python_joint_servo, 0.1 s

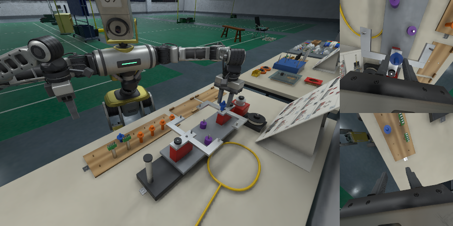R joints 104 68 -76 123 -70 109 -36, 330 -269 243, 0 0 -100, 100 9 0, 50. L joints 96 60 -84 93 -86 102 -40, 458 329 182, -1 1 -100, -96 -26 1, 34. Torso joints 339. Base. Camera 879 -180 559, -72 38 -58, 47 88 1
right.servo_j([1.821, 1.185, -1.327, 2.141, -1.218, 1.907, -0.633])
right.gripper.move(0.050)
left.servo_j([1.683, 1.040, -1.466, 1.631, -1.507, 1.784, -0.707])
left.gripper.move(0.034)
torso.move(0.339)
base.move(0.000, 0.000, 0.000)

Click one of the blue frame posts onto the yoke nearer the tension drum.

left.servo_j([1.673, 1.042, -1.469, 1.633, -1.512, 1.772, -0.707])
left.gripper.move(0.000)
